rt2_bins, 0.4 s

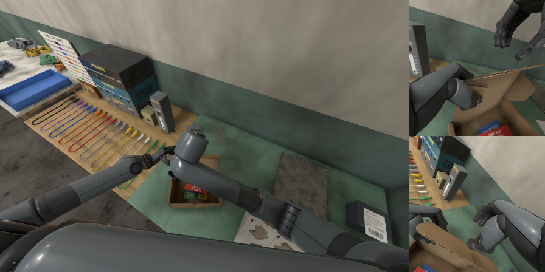R 455 97 1084, 10 1 -100, 99 13 10, 43, tips 17 18 123, 26 78 124, 6 76 124, -15 79 121. L 430 159 967, -6 -78 -62, -100 9 -2, 5, tips 16 -38 122, 25 -61 124, 6 -58 123, -13 -56 121. Base. Camera 123 8 1589, 60 7 -80, 12 -99 0

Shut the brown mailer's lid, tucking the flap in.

0 109 125 95 128 130 130 116 128 126 128 128 128 128 128 130 128 128 128 128 128 128 128 128 128 128 255 128 128 128 128 128 128 128 128 128 128 128 128 128 128 128
